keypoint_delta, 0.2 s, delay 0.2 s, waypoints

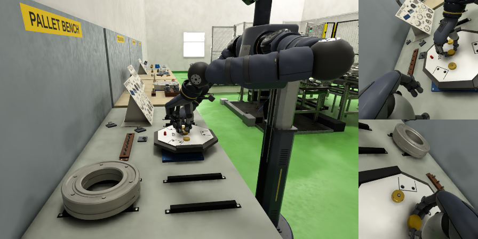R 26 385 952, 0 100 0, -86 0 -51, 23, tips 15 28 124, 24 66 125, 6 66 125, -10 40 60, -21 40 54. L 6 271 722, 0 100 0, 63 0 -78, 40, tips 15 -19 124, 24 -74 125, 6 -74 125, -10 -40 66, -21 -39 60. Base. Camera 463, 0 32 95, 100 0 0

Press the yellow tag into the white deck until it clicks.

R499498500489500492514500507t502521494i498488497m500490497r500501498l500500499 L499501499498499504504499497t500500500i500500500m500500500r500500499l500500500 B500500500
